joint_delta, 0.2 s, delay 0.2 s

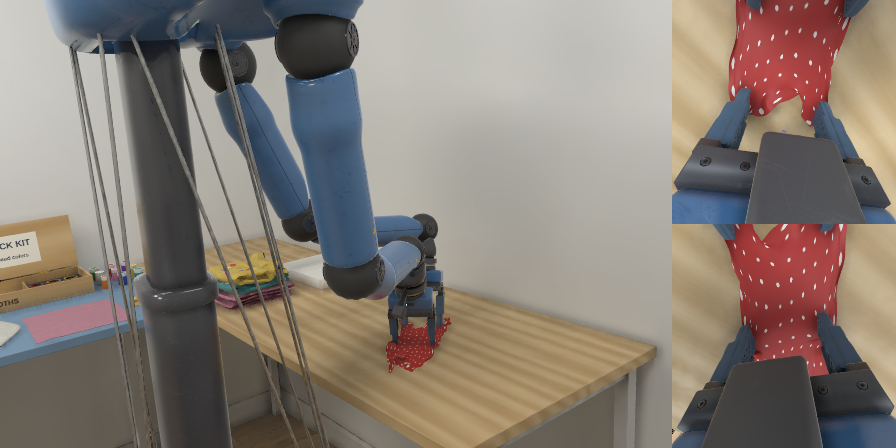R joints -42 7 80 3 -72 -11, 409 96 816, 16 21 -96, 79 -61 0, 72. L joints 0 16 68 11 -94 -135, 484 173 816, -18 -18 -97, -71 70 0, 74. Torso joints 777. Base. Camera -304 -1041 1368, 42 88 -20, 89 -44 -7

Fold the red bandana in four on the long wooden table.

R500502491498506512510 L509511476501509494509 B500500500
